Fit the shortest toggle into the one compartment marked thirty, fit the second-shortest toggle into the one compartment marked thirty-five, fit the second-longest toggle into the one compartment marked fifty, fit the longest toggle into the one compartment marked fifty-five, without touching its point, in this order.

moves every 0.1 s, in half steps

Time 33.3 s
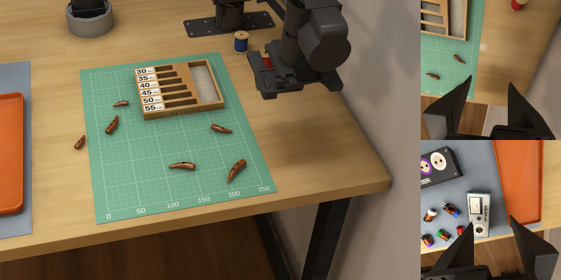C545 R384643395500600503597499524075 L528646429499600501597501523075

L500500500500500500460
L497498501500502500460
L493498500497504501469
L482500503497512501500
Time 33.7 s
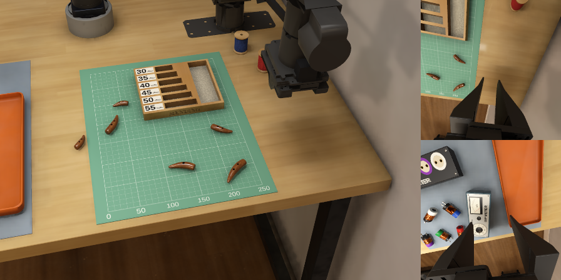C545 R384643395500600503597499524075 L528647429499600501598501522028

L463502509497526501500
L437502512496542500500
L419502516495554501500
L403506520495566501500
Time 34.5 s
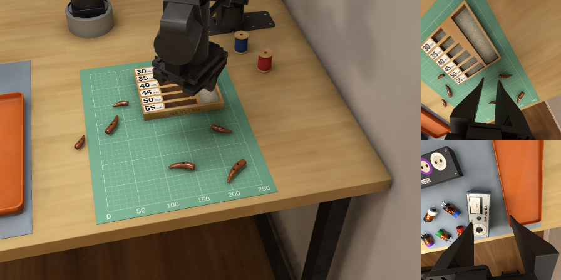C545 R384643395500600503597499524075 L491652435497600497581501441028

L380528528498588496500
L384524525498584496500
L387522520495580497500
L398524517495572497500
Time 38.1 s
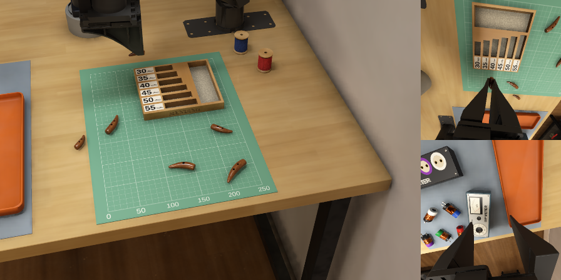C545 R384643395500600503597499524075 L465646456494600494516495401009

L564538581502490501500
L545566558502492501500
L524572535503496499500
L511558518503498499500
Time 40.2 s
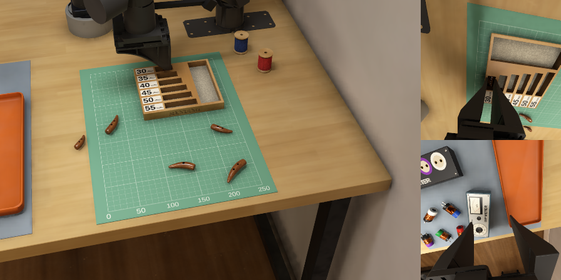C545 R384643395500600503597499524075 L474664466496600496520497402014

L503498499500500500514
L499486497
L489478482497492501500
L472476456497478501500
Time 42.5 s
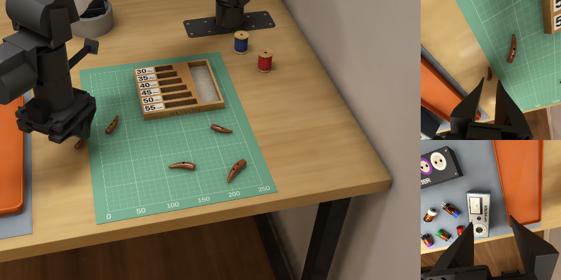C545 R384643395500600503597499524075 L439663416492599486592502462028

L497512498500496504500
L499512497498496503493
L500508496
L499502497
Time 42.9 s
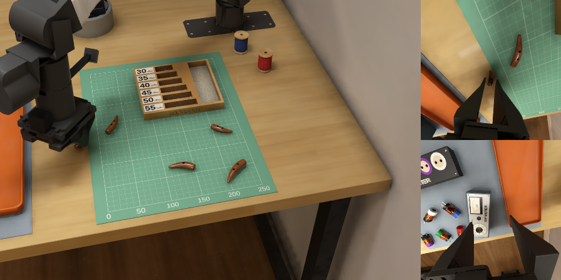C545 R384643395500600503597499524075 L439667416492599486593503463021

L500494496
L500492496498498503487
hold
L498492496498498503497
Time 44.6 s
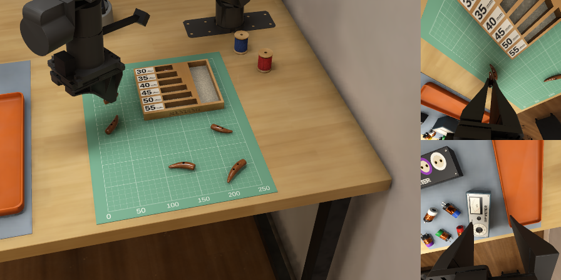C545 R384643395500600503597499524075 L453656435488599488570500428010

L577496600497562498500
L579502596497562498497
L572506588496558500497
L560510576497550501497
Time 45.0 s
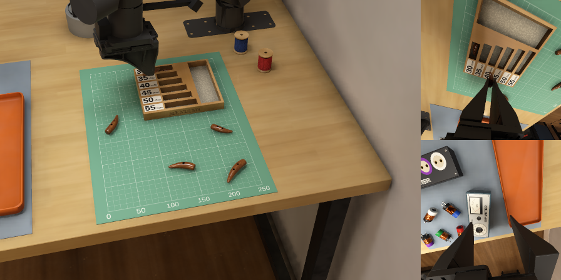C545 R384643395500600503597499524075 L468656453486599492536497407010

L540512555496536502497
L525514537496526502497
L511512520496514502497
L504508509499508502497
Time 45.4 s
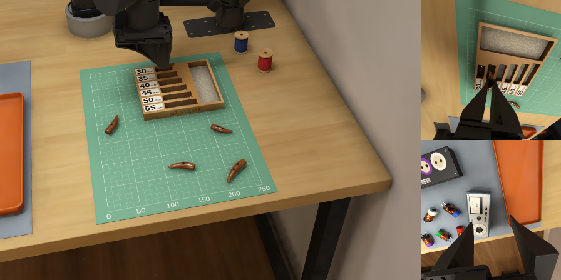C545 R384643395500600503597499524075 L473658460485599492523496403010

L498504503499504502497
hold
hold
hold
L501512503502502501500
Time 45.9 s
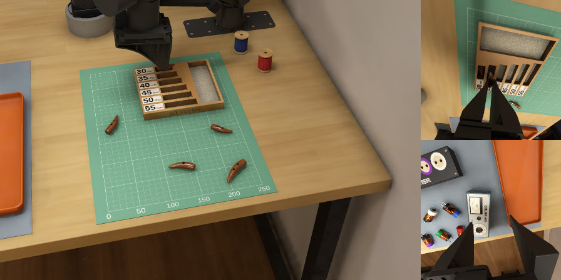C545 R384643395500600503597499524075 L473659460485599492522496403010

L501522503503502499500
L500526504504502498500
L501524503
L501520503
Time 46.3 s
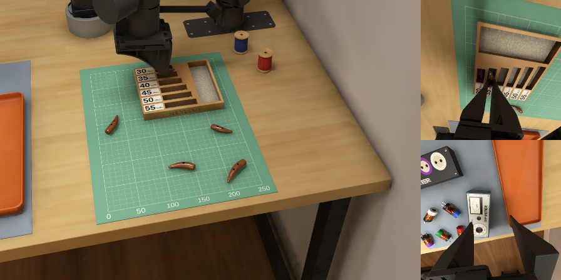C545 R384643395500600503597499524075 L473662460486599493522497402010

L501516503
hold
hold
hold
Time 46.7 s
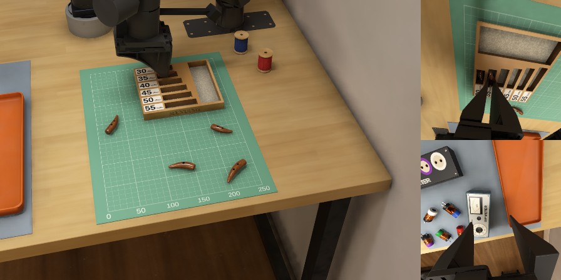C545 R384643395500600503597499524075 L473663460485599493522497402010

L501506503501500498510
L501506503501500498505
hold
hold
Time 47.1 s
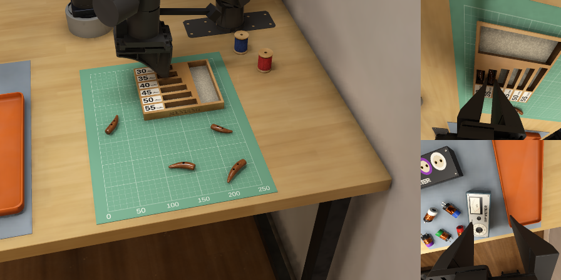C545 R384643395500600503597499524075 L473663460486599493522497402015

L499498502500500500513
L498482499499500502500
L490472485502490501500
L476470461503470499500
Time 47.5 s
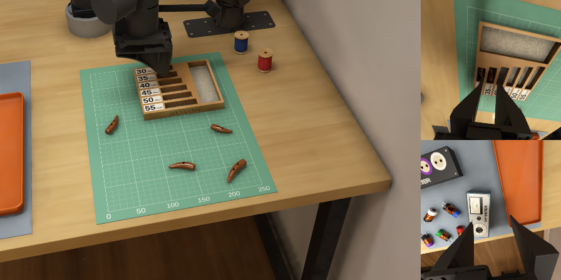C545 R384643395500600503597499524075 L473661459486599494526498403028

L463476437506448497500
L456484424509434496500
L451492416510426494500
L446498413510420494500
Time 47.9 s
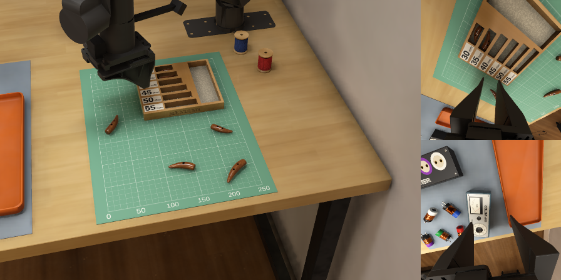C545 R384643395500600503597499524075 L463657443490599494565502424028

L447508416508422493500
L451514421508426493500
L462518434507440495500
L476520454505456496500
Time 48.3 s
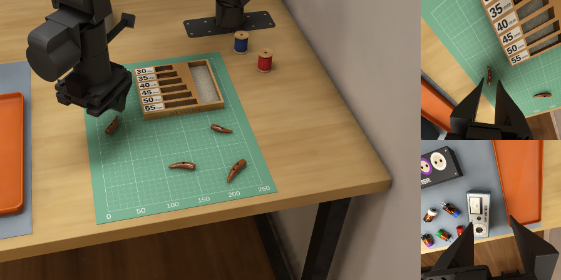C545 R384643395500600503597499524075 L453659429494600494591503460028

L488520472505472496500
L495520485502486497500
L501516491
hold
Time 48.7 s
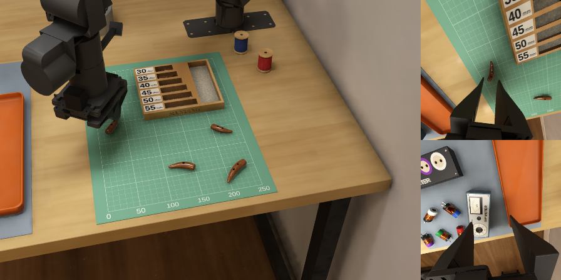C545 R384643395500600503597499524075 L452661426496600495594502467028

hold
L503518499
L504526500
L506534501504498498500
L507534504505498496495
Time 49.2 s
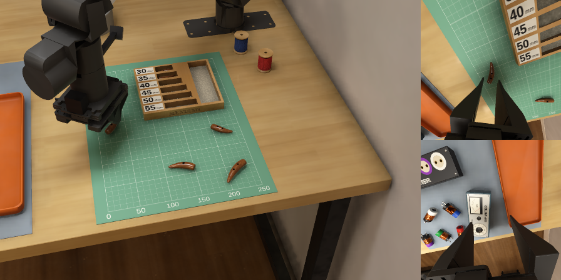C545 R384643395500600503597499524075 L452664426496600495594502467028

L506532501
L506528501
L504522500501498498500
L506520501
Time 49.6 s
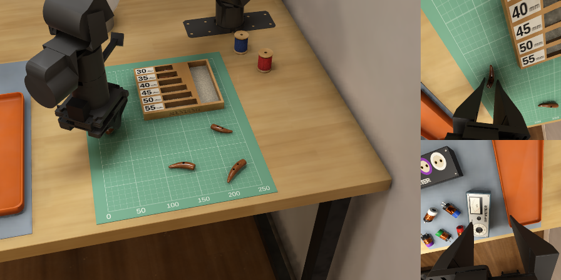C545 R384643395500600503597499524075 L452667427496600495595502467023

L506516501
hold
hold
L504508500501498498486
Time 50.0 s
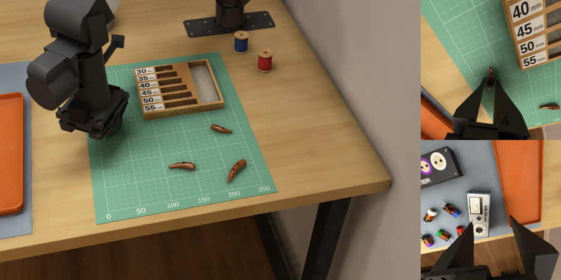C545 R384643395500600503597499524075 L452668427496600495595502467023

hold
hold
L505508499501498498496
L504508500501498498496
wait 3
L502482497500498500500
L505458499497504501500
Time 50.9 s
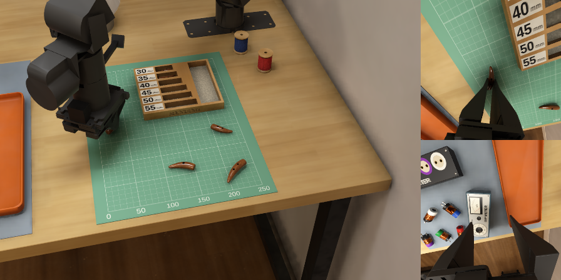C545 R384643395500600503597499524075 L452667427496600496595502468012

L529444514496528500500
L557442533495556497500
L578448545493578496500
L585464544492588498500
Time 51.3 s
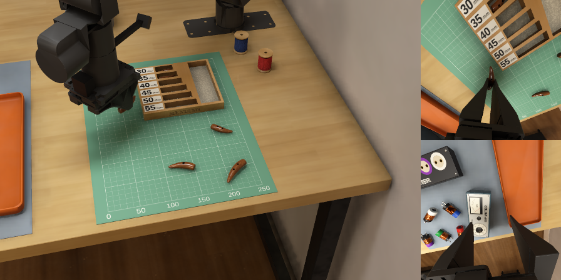C545 R384643395500600503597499524075 L461659433497600495579500439012

L590484547493590496500
L586500547494584494500
L568512539496566495500
L548516525497546498500
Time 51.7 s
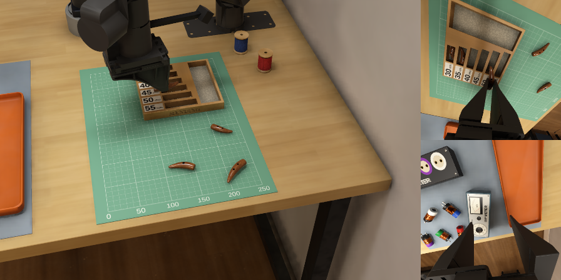C545 R384643395500600503597499524075 L476658442497600495535496406012

L526512511496526500500
L512506503
L505502499497504501500
hold
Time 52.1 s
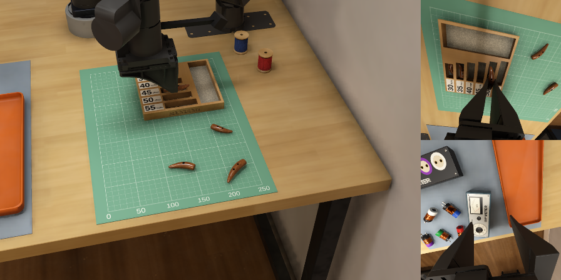C545 R384643395500600503597499524075 L479660443497600494523495403012

hold
L504510500500500500500
L504522500501500498500
L504524500
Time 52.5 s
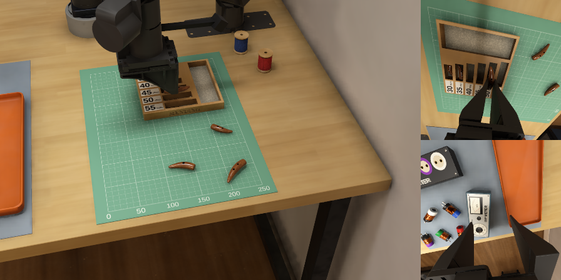C545 R384643395500600503597499524075 L480661444497600494523495403012

L505522499
L504520500
L504518500504500498500
hold
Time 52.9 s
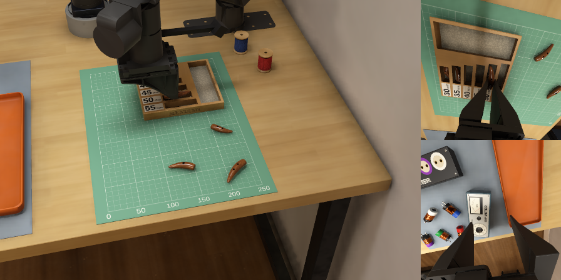C545 R384643395500600503597499524075 L479664443497600494523495403012

L504508500
hold
hold
L504506500501500498510
L504506500501500498505
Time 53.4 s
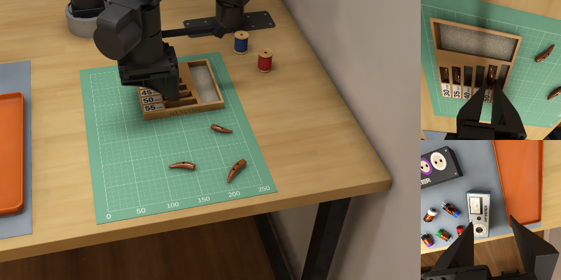C545 R384643395500600503597499524075 L480664443497600495523495403022

hold
hold
L503498499500500500511
L500482496497500501500
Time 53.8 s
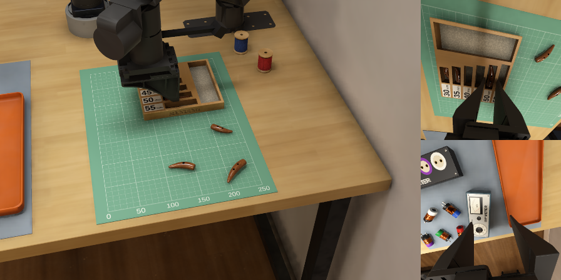C545 R384643395500600503597499524075 L480664444497600495523496403028

L512472479498492499500
L531466451498478499500
L550472421500464500500
L565482404500454500500
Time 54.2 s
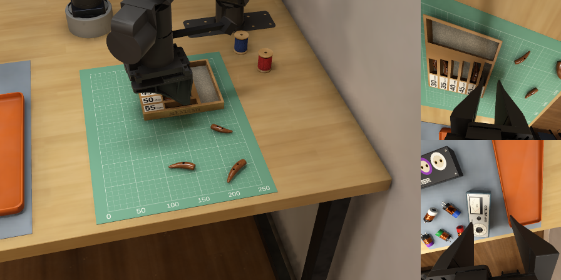C545 R384643395500600503597499524075 L487659433498600494539495408028

L576492396503448499500
L581498396503446499500
L580504398504446500500
L574512404504450500500
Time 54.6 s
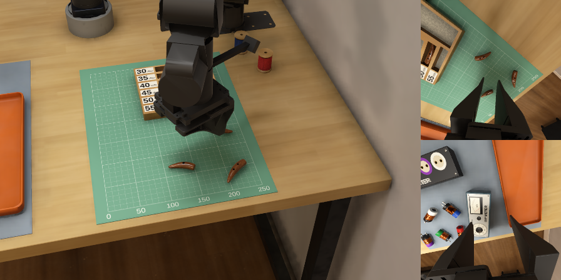C545 R384643395500600503597499524075 L502658412500600493568495427028

L561518422504458500500
L545524450504470500500
L532522472504480500500
L515518486
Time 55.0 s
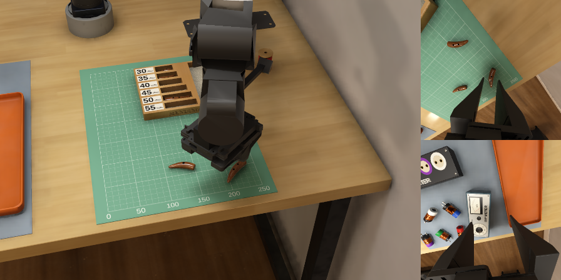C545 R384643395500600503597499524075 L509661402500600493580496440028

L507512492503494499500
hold
L503506499
hold
hold
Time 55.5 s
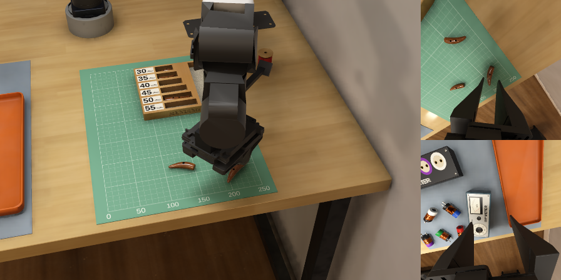C545 R384643395500600503597499524075 L509661401501600493580495441028

L502508501500500500500
L499510502
L499520506502500501500
L500526507502500501496
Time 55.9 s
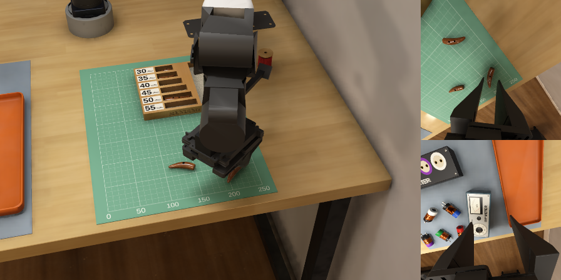C545 R384643395500600503597499524075 L509663401500600493580496440028

L500530507502502501500
L500526504502500501500
L499514502
L500508500
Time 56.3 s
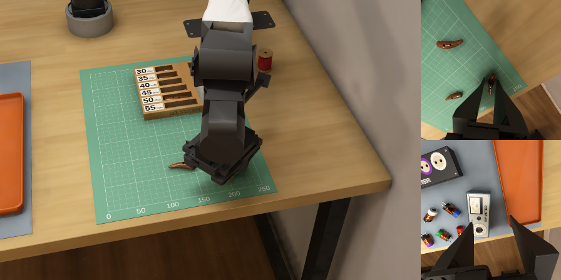C545 R384643395500600503597499524075 L509668402500600495580497440024

L496508502502502501500
hold
L500504500502500501486
hold
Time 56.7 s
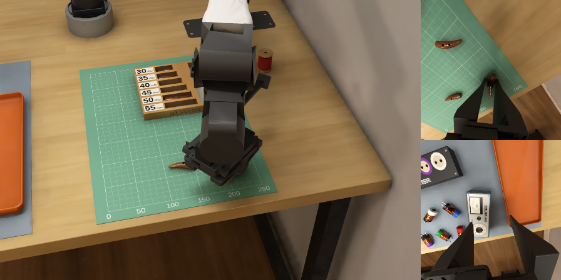C545 R384643395500600503597499524075 L509669402500600495580497440012

hold
L498504499500500500495
hold
L500506500502500501504
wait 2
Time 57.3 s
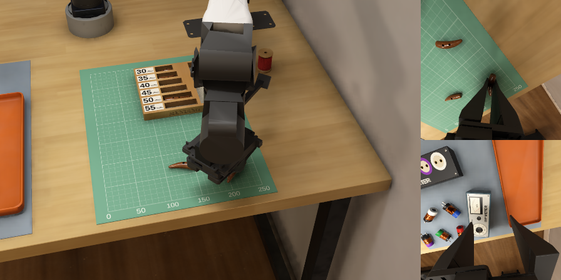C545 R384643395500600503597499524075 L509669402500600495580497440012

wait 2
L499482497499500502500
L496460502497504501500
L474450533497520501500
L450446571496540500500
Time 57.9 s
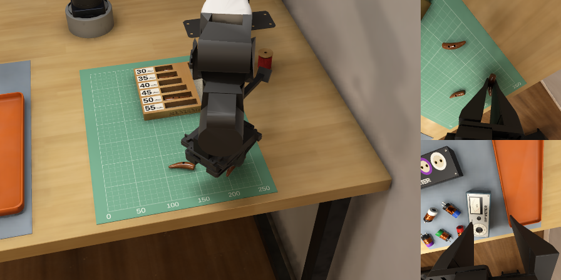C545 R384643395500600503597499524075 L507665404500600495577497436012

L429450602496556500500
L423460613493564500500
L428480618496564500500
L438496612498558499500
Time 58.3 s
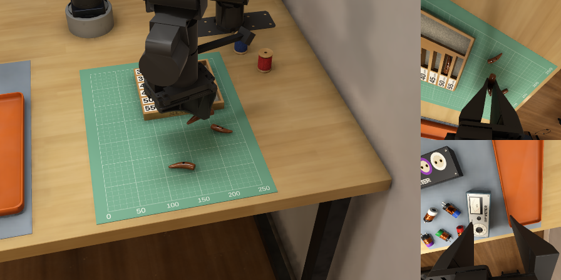C545 R384643395500600503597499524075 L492657425498600493546495411012

L452508592498548499500
L467512564498534499500
L479512536497520501500
L493508517
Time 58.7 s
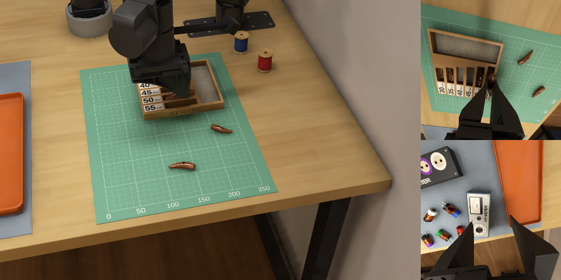C545 R384643395500600503597499524075 L485659439497600494523495403012

L498502503497504501500
L498496499
hold
hold
L501508498498502499500
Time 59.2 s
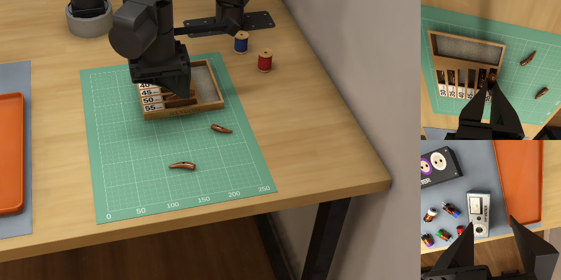C545 R384643395500600503597499524075 L485660440497600495523495403012

L504520498499502497500
L504522500
L502522501
L501520503
